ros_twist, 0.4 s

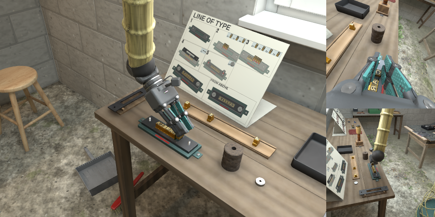R 704 -390 836, -5 -76 -64, -100 6 0, 15. Base. Camera 150 -764 1416, 62 50 -61, 63 -77 0

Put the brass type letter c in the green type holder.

twist: {linear: {x: 0.000, y: 0.002, z: -0.002}, angular: {x: 0.00, y: -0.01, z: 0.00}}
gripper: {position: 0.000}
cmd_vel: {linear: {x: 0.000, y: 0.000}, angular: {z: 0.000}}
